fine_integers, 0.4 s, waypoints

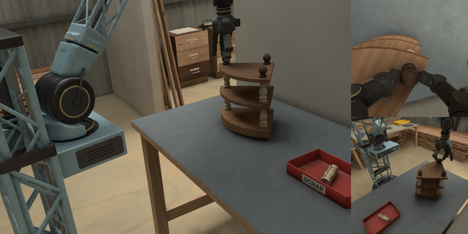R 797 132 293, 0 1 -100, 49 87 0, 25, tips 0 -26 175, 30 99 175, 0 23 177, -30 98 175. Base. Camera -215 -1014 684, 49 78 -39, 82 -57 -10
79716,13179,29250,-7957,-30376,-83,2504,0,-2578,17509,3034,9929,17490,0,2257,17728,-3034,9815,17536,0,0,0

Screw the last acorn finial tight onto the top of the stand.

79658,13267,29414,-13900,-28127,-19,1027,0,-454,16694,3034,9916,17499,0,-928,16299,-3034,9826,17528,26,1,3
